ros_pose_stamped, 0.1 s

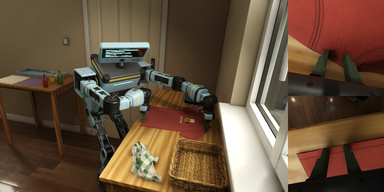R 350 67 785, 0 -1 -100, -64 77 -1, 32. L 701 342 784, 1 0 -100, -62 79 0, 31. Base. Camera 1409 -797 1508, -72 59 -37, 62 78 3
right_pose: {position: {x: 0.3500, y: 0.0668, z: 0.7849}, orientation: {x: -0.338, y: 0.941, z: -0.004, w: 0.000}}
right_gripper: {position: 0.0318}
left_pose: {position: {x: 0.7011, y: 0.3420, z: 0.7844}, orientation: {x: -0.326, y: 0.946, z: 0.001, w: 0.003}}
left_gripper: {position: 0.0312}
base: {forward: 0.0000, left: 0.0000, turn_left: 0.000}

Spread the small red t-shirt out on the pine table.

right_pose: {position: {x: 0.3500, y: 0.0669, z: 0.7828}, orientation: {x: -0.338, y: 0.941, z: -0.004, w: 0.000}}
right_gripper: {position: 0.0238}
left_pose: {position: {x: 0.7011, y: 0.3421, z: 0.7824}, orientation: {x: -0.326, y: 0.946, z: 0.001, w: 0.004}}
left_gripper: {position: 0.0242}
